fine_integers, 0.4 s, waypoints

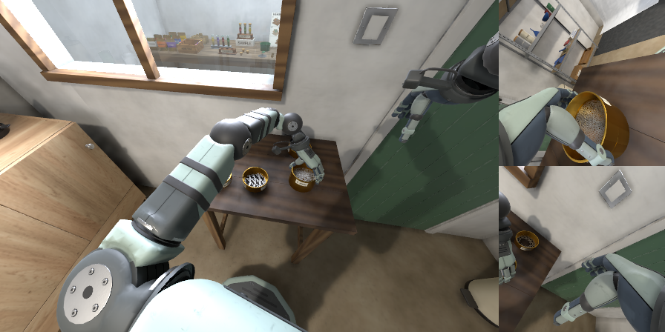R 551 -157 329, 0 0 -100, 100 0 0, 81, tips 13 -10 103, 18 89 104, 3 90 105, -11 90 102. L 554 -6 60, 0 -2 -100, 26 97 -2, 81, tips 14 18 100, 18 -94 101, 4 -92 105, -11 -90 103. Camera 126 31 557, 59 26 -77, 40 -92 0
55060,-15724,32893,-22206,-22210,27,8060,1252,-1033,10330,1776,8897,10428,330,8961,10529,-1055,8988,10218,55381,-622,5978,-4125,-31134,337,8060,1409,1761,9984,1833,-9371,10144,357,-9185,10481,-1051,-8989,10259

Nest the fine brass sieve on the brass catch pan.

55071,-15709,32889,-22213,-22216,22,8060,1251,-1032,10330,1776,8897,10428,329,8961,10529,-1056,8988,10219,55466,-617,6013,-4127,-31130,332,8060,1348,1863,9945,1839,-9515,10014,345,-9362,10364,-1051,-9089,10159
